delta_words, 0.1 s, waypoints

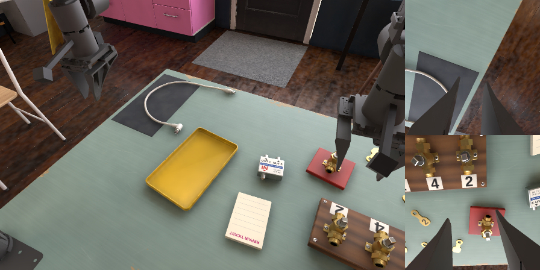R 253 359 248, 2 100 0, -92 2 38, 60. L -283 354 476, 4 100 1, -94 4 35, 33. Camera 485, -3 73 69, 100 4 0

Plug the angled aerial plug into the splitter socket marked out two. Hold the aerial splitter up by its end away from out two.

R left 44 down 9 away 27 cw 13 open 1 L right 42 down 9 away 4 tipaway 1 cw 14 close 7
